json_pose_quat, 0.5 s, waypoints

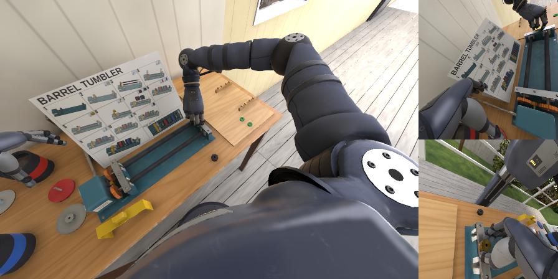R 478 -156 924, 0 0 -100, -95 31 0, 24, tips 15 25 125, 24 65 126, 7 65 125, -10 40 66, -22 40 59. L 430 301 1041, 0 0 -100, -87 50 0, 96, tips 15 12 123, 21 -106 124, 4 -106 125, -13 -107 122, -28 -104 102. Base. Camera 112 -29 1387, 47 -22 -85, -43 -90 0
{"right": {"position": [0.478, -0.156, 0.924], "rotation": [0.001, 0.586, -0.810, -0.001], "gripper": 0.024, "thumb": [0.015, 0.025, 0.125], "index": [0.024, 0.065, 0.126], "middle": [0.007, 0.065, 0.125], "ring": [-0.010, 0.040, 0.066], "little": [-0.022, 0.040, 0.059]}, "left": {"position": [0.430, 0.301, 1.041], "rotation": [0.001, 0.499, -0.866, -0.001], "gripper": 0.096, "thumb": [0.015, 0.012, 0.123], "index": [0.021, -0.106, 0.124], "middle": [0.004, -0.106, 0.125], "ring": [-0.013, -0.107, 0.122], "little": [-0.028, -0.104, 0.102]}, "base": [0.000, 0.000, 0.000]}

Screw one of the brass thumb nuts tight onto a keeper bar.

{"right": {"rotation": [0.001, 0.157, -0.988, 0.000], "gripper": 0.006, "thumb": [0.016, 0.039, 0.121], "index": [0.023, 0.056, 0.123], "middle": [0.006, 0.057, 0.123], "ring": [-0.010, 0.040, 0.064], "little": [-0.021, 0.040, 0.057]}}
